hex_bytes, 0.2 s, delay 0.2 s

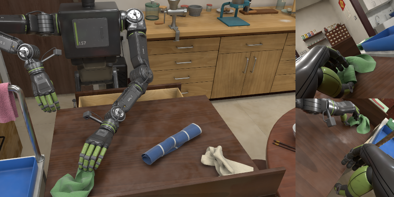R -368 610 894, 14 99 8, 45 1 -89, 44, tips 15 17 124, 21 76 125, 4 76 125, -13 77 121, -27 79 109. L -199 677 625, -28 69 -67, 10 71 70, 34, tips 15 -23 125, 21 -72 125, 4 -72 125, -13 -73 121, -28 -75 109. Base. Camera 1496, 1 54 84, 100 -1 0

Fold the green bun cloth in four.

80080080080080080089F8008008008008008008008008008008008008008008007FA804801800800800B908067D67FE80081B80080082080080081F8007FF81F800800800800
